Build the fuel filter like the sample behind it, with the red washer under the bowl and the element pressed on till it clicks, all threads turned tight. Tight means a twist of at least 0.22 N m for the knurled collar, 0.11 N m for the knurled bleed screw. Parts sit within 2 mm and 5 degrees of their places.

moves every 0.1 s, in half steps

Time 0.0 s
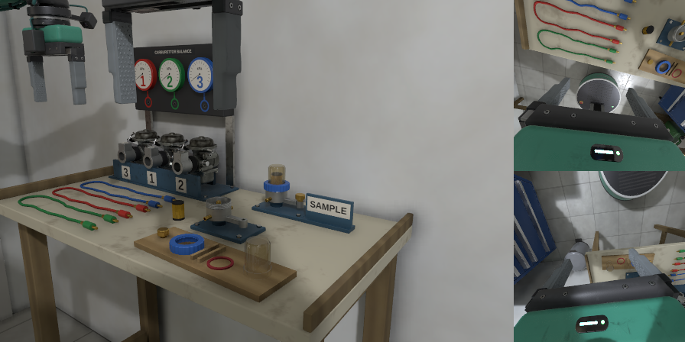C514 R481507343500600501415500553110e508467255 L410514437500600501585500448110e317470448

R497498500500500500460 L497498500
R498502506500508500460 L490498496
R500510516500520500460 L480498493
R501522535500542500468 L458498490
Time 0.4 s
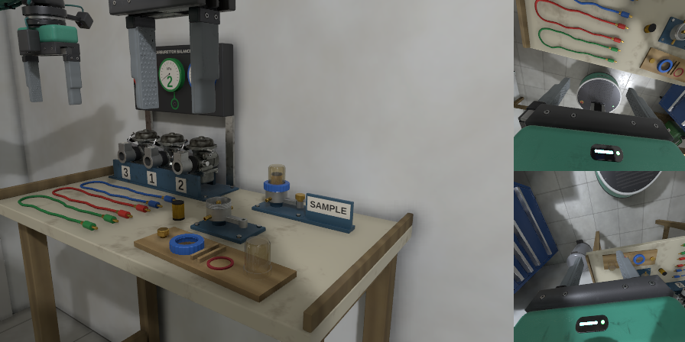C514 R482509346500600501422500562054e508466256 L407514436500600501585501448110e316470448

R503534556500568500500 L437498484
R504544571500586500500e508472569 L427500480
R506552578500594500500e506472580 L427500480
R508554582500598497500e505474588 L441498482
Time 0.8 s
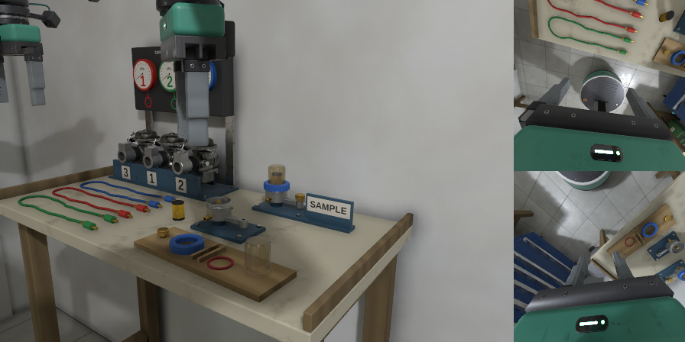C514 R483519362500600500476500597050e510461270 L392514433500600501585500448110e302471449

R509554583501600499500e503482591 L458498487497500500500
R511554584501602499500e500486591 L475498492
R509554583501602499500e496492592 L486500495
R508560582501600499500e493498593 L491498498
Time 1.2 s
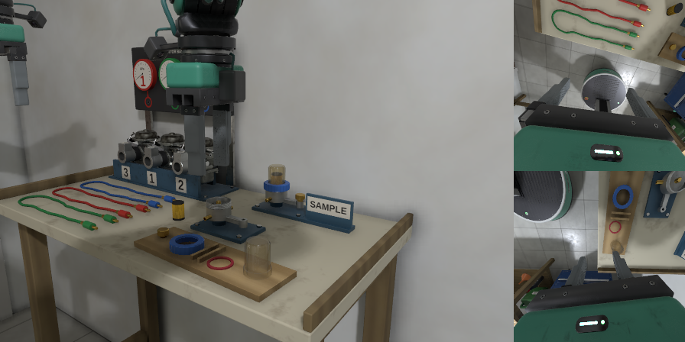C514 R486532380500600499550500587050e510458289 L387514431500600500585500448110e296472448

R508570579501598499500e491508594
R507578565501580499500e492516581
R504582544501554499500
R503570524503530500500
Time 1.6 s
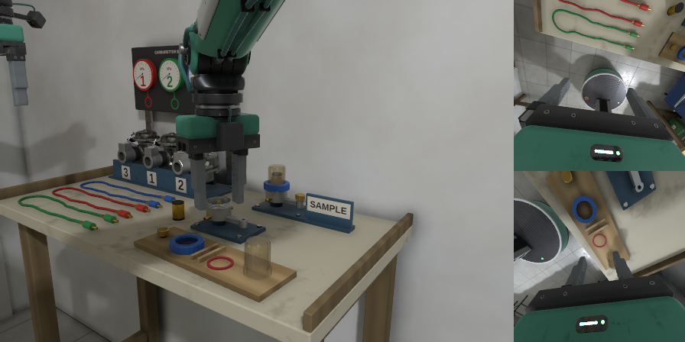C514 R487549393500600499586500551050e509461307 L387514431500600500585500448110e296472448

R501550508503514500500
R500530500 L498498496
R499514499
R499506499
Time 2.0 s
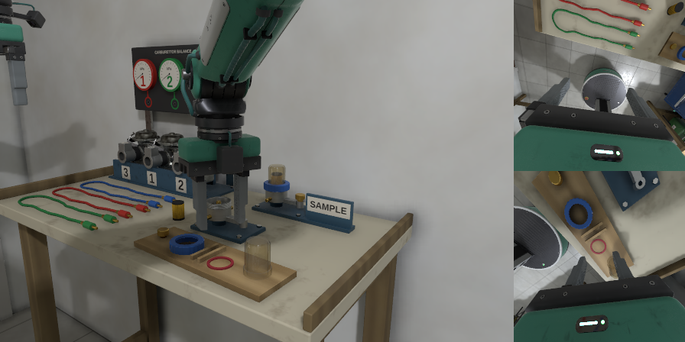C514 R487555393500600500588500547050e509465309 L387514431500600500585500448110e296471448

R499502499500500500500
hold
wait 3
R499496499
R499494499 L497496497
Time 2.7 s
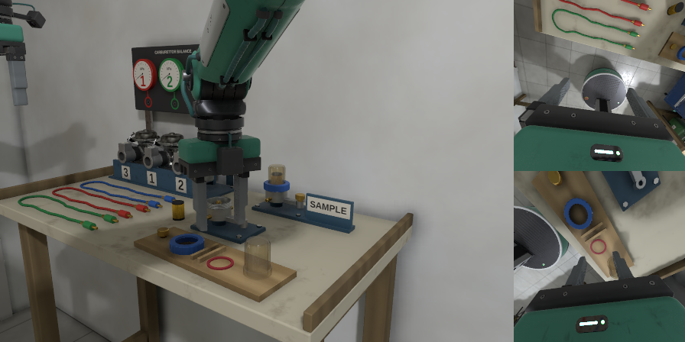C514 R487555393500600500588500547050e509465309 L387514431500600500585500448110e296472448

hold
hold
hold
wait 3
R496512496
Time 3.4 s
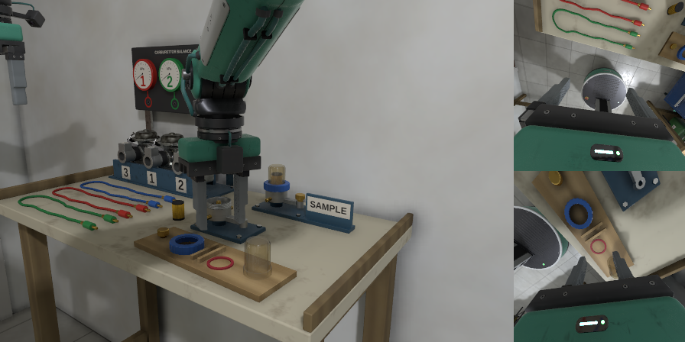C514 R487555393500600500588500547050e509465309 L387514431500600500585500448110e296471448

R495528493
R497546495
R498558496e505546512
R499552499e505544510
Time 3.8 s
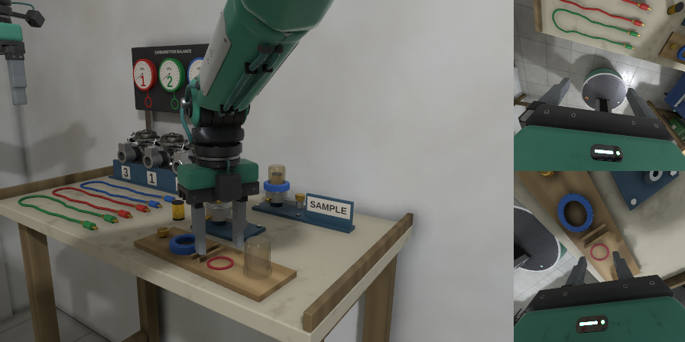C514 R487566393500600500588500547050e510470311 L387514431500600500585500448110e296471448

R500538497e502532510
R499522499
R499512499
R499504499
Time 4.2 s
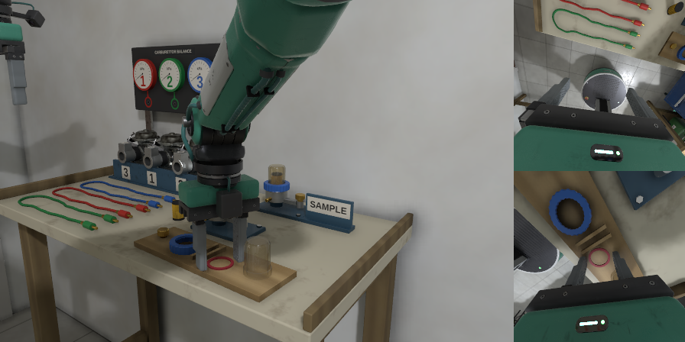C514 R487571393500600500588500547050e510475312 L387514431500600500585500448110e296471448

hold
R499500499
R499500499500500500485
hold
hold
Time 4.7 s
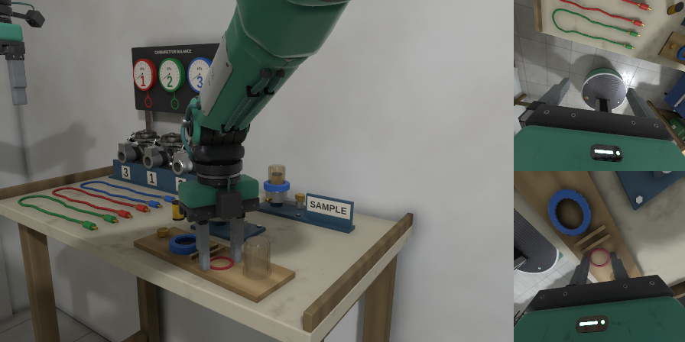C514 R487571393501600500588499547040e510475312 L387514431500600500585500448110e296471448

hold
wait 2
R499486499
R499466499
R497438500
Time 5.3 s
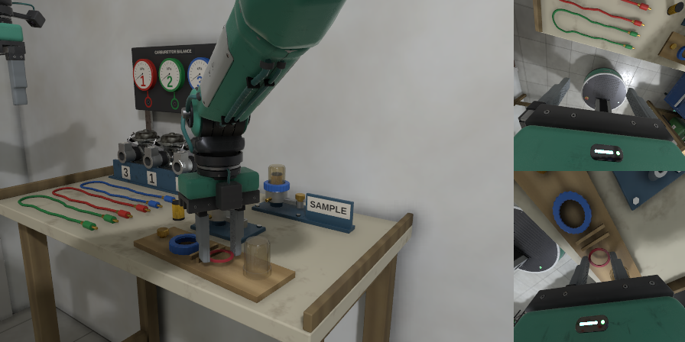C514 R487566393500600500588500547040e510474311 L387514431500600500585500448110e296471448

R498418506
R496424529e490468518
R493444556e482478548
R491470583e472490577
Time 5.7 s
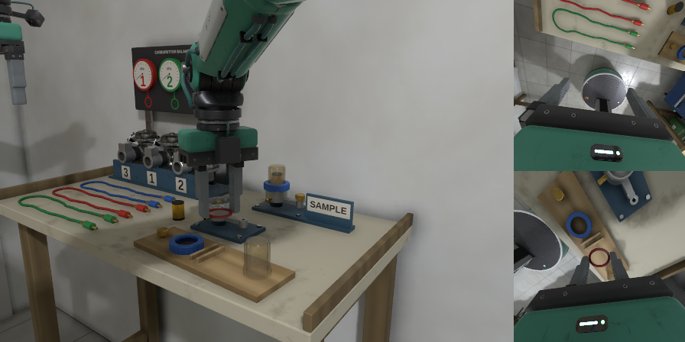C514 R486552401500600500588500547040e508467313 L387514431500600500585500448110e296471448

R489488600
R489494608
R489496608
R489496600
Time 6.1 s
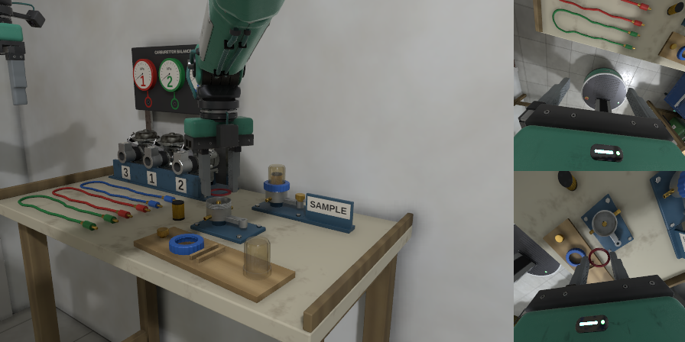C514 R484551425500600499588500547040e500469334 L387514431500600500585500448110e296471448

R490498590
R494510561
R498520533
R501518511
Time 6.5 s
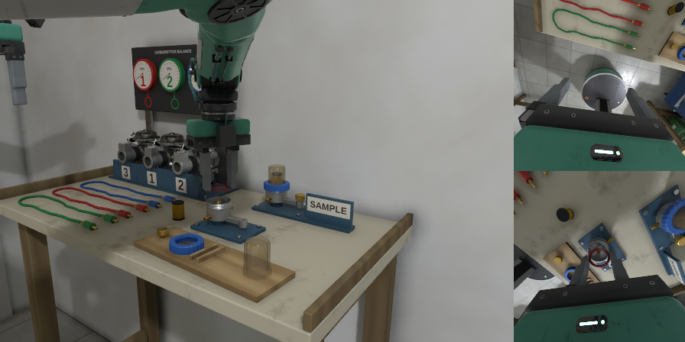C514 R483554437500600500588500547040e492474346 L387514431500600500585500448110e296471448

R500512500
hold
R500500497
hold
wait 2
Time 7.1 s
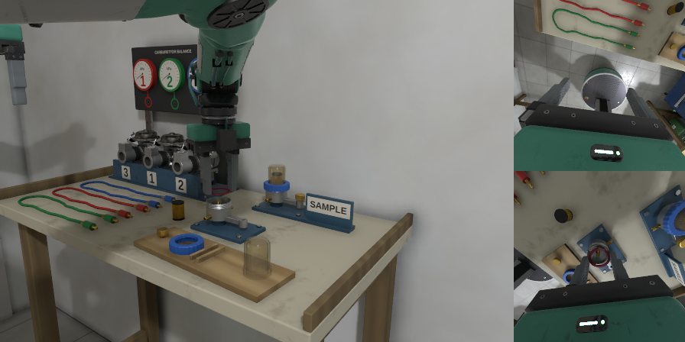C514 R483555437500600500588500547040e492475347 L387514431500600500585500448110e296471448

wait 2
R497508495
R495516493
R497516495
R498512496
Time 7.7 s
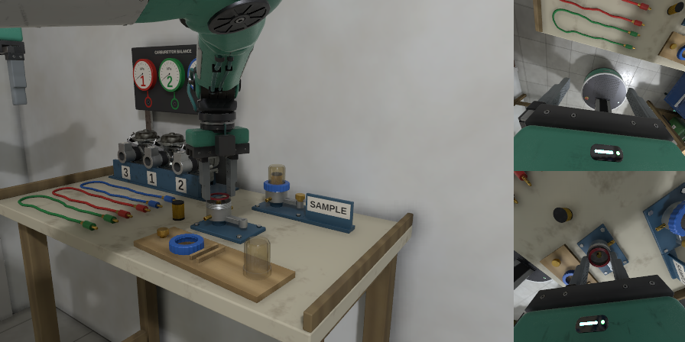C514 R482558436500600500588500547040e492476347 L387514431500600500585500448110e296471448

hold
R500500497500500500510
R500498497500500500507
R499498499
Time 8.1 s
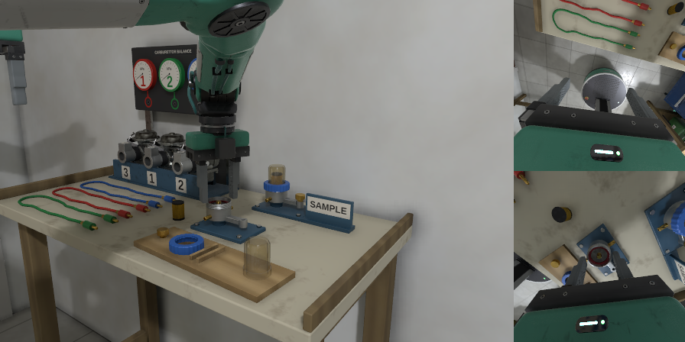C514 R482559436500600500588500547050e492477347 L387514431500600500585500448110e296471448

hold
hold
hold
hold
hold
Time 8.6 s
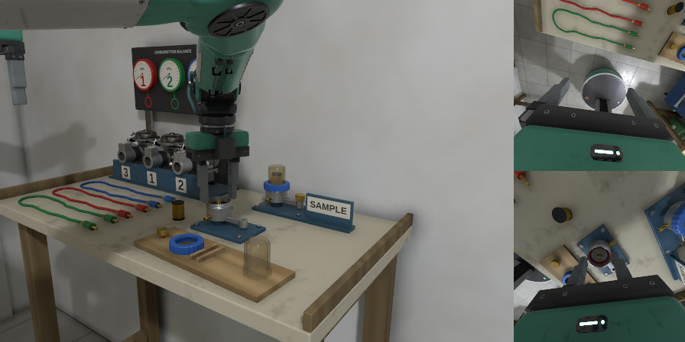C514 R482559436500600500588500547047e492477347 L387514431500600500585500448110e296471448

R499486499
R494474500500500500493
R481470510
R461474519e475488528
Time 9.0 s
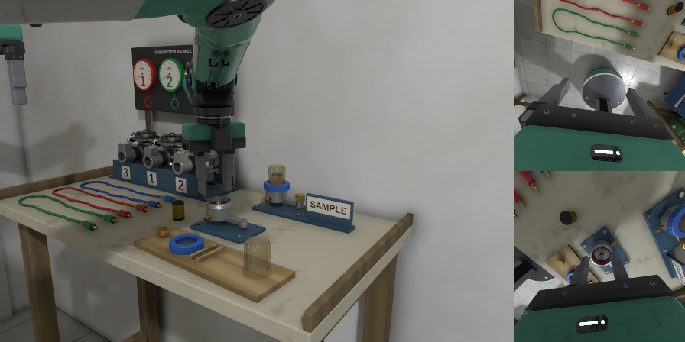C514 R479554438500600500588500547040e491475347 L387514431500600500585500448110e296471448

R440484532500498500500
R424496540
R423506539500498500500
R435510534
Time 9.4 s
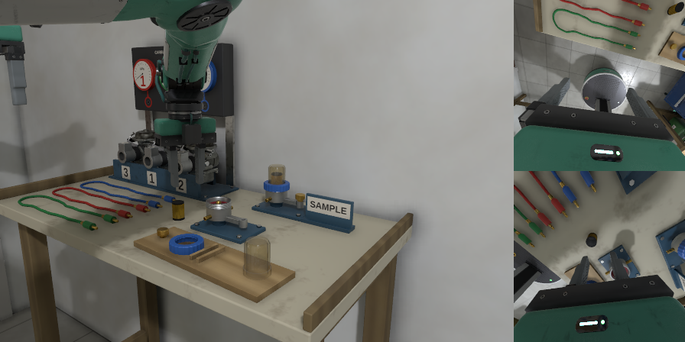C514 R464554446500600500587500549040e483475356 L387514431500600500585500448110e296471448

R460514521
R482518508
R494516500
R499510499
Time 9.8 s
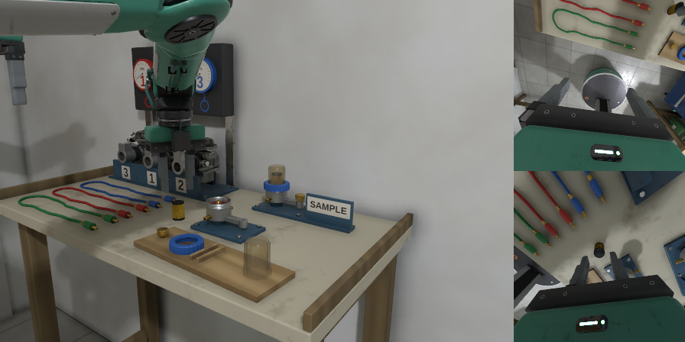C514 R460558449500600500587500549040e479477360 L387514431500600500585500448110e296471448

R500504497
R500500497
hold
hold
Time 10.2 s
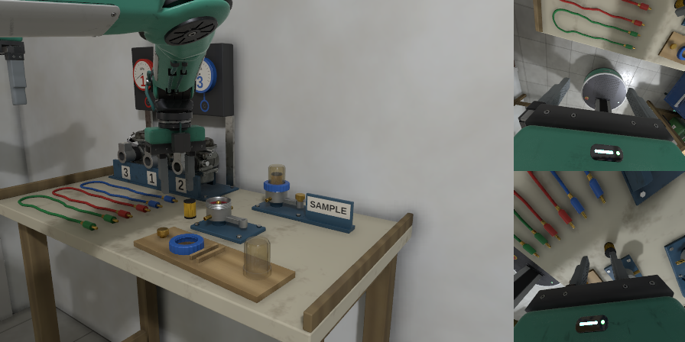C514 R460559449500600500587500549040e479478360 L387514431500600500585500448110e296471448

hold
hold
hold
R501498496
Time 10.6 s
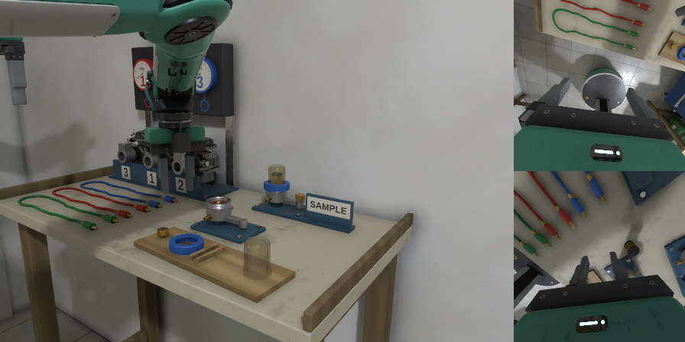C514 R460558449500600500587500549040e479478360 L387514431500600500585500448110e296471448

hold
hold
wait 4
R511496502
R526496510
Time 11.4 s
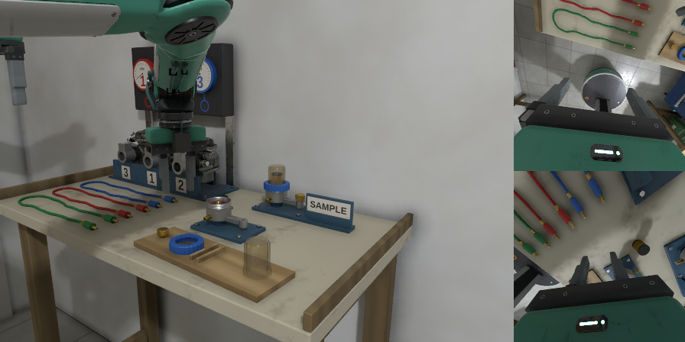C514 R461558449500600500587500549040e479478360 L387514431500600500585500448110e296471448

R548498518
R567498524
R575498529
R573502530
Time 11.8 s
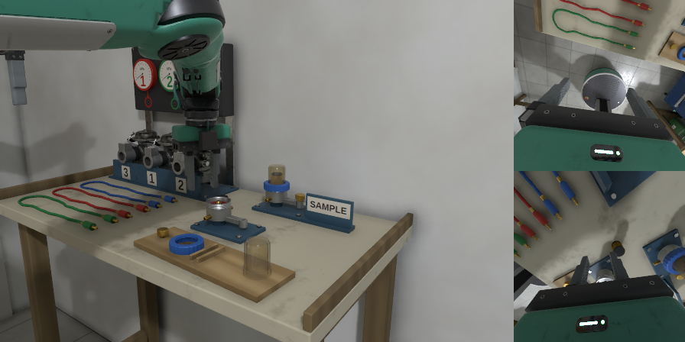C514 R474558455500600500587500549040e476482363 L387514431500600500585500448110e296471448

R551518518
R530532508
R513536503
R503532500
